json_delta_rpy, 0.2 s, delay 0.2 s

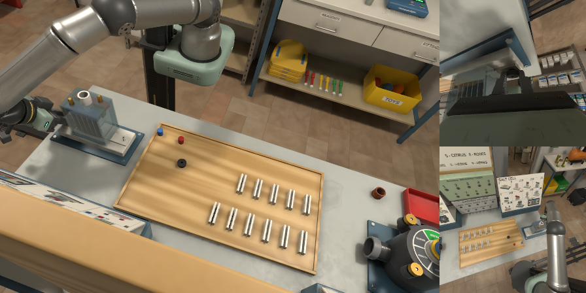R -227 -457 54, 26 63 -73, -93 38 0, 27. Base. Camera 296 -895 757, -7 59 -81, 95 28 13

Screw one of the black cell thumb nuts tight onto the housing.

{"arm": {"position": {"x": -0.3, "y": 0.1, "z": 0.0}, "rotation": {"roll": 0.1, "pitch": 0.1, "yaw": -20.3}, "grip": 0.00}}
